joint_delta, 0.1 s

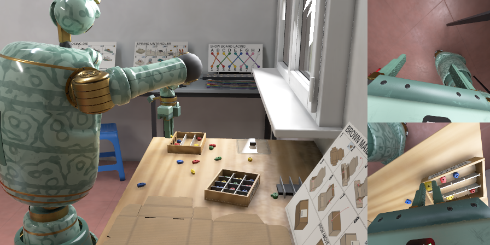R joints 110 4 -112 84 -103 84 -72, 495 21 71, 0 -1 -100, 82 57 -1, 17. L joints 107 94 -94 132 126 -110 73, 347 402 132, 0 0 -100, 0 -100 0, 110. Torso joints 241. Base. Camera -311 -1260 574, 54 79 -29, 82 -57 -1

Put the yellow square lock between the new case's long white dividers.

R491457496400522505348497
